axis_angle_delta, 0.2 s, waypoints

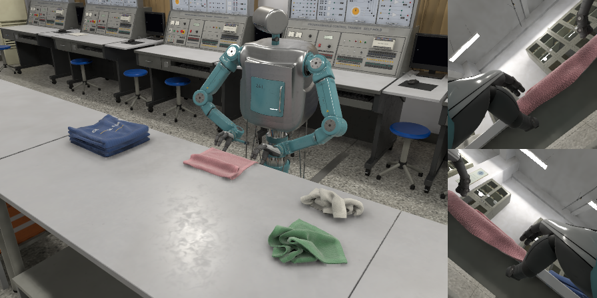R 415 -99 789, 87 13 -47, 46 7 88, 66, tips 15 6 125, 21 87 126, 4 87 125. L 428 121 786, 87 -11 -47, -47 6 -88, 66, tips 15 -6 125, 21 -87 126, 4 -87 125. Base. Camera 1808 939 1598, -73 -53 -42, -59 81 0

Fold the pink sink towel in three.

right position: 0.6 0.0 0.0; rotation: -0.66 0.75 0.00 1.1; gripper: 6.6; thumb: 0.0 0.0 0.0; index: 0.0 0.0 0.0; middle: 0.0 0.1 0.0
left position: 0.6 -0.1 -0.1; rotation: 0.00 -0.01 -1.00 0.5; gripper: 6.6; thumb: 0.0 0.1 0.0; index: 0.0 0.0 0.0; middle: 0.0 0.0 0.0
base: 0.0 0.0 0.0
